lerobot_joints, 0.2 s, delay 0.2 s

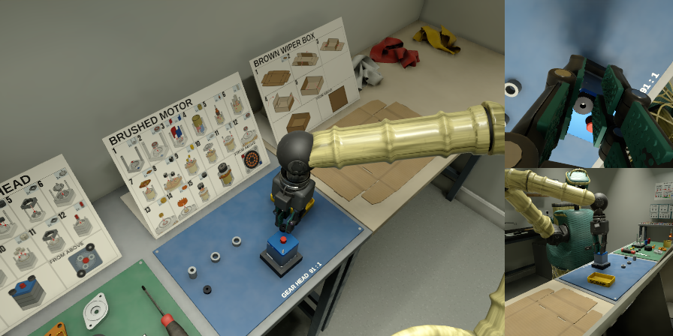R joints 149 40 46 123 -53 -71 120, 570 -156 113, 1 0 -100, -88 -48 -1, 18. Torso joints 448. Camera 113 147 890, 61 -28 -74, -40 -92 1
{"j1.pos": 149.2, "j2.pos": 40.3, "j3.pos": 46.3, "j4.pos": 122.5, "j5.pos": -52.8, "j6.pos": -71.4, "j7.pos": 120.2, "grip.pos": 16, "t1.pos": 448.3}

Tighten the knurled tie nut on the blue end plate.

{"j1.pos": 157.5, "j2.pos": 34.1, "j3.pos": 36.6, "j4.pos": 124.2, "j5.pos": -46.0, "j6.pos": -64.4, "j7.pos": 166.0, "grip.pos": 11, "t1.pos": 447.7}
